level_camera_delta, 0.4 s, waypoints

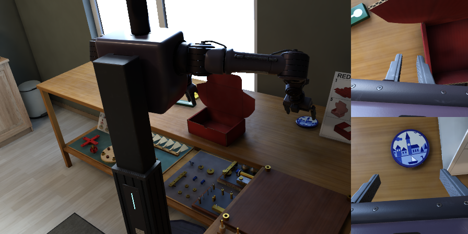R 488 850 1393, 30 88 36, 77 0 -64, 110. L -13 806 1561, 15 96 24, 53 13 -84, 26. Base. Camera 1723, -6 49 87, 99 12 0

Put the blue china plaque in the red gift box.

R535572534498500501500 L500499501500500500500 B500500500
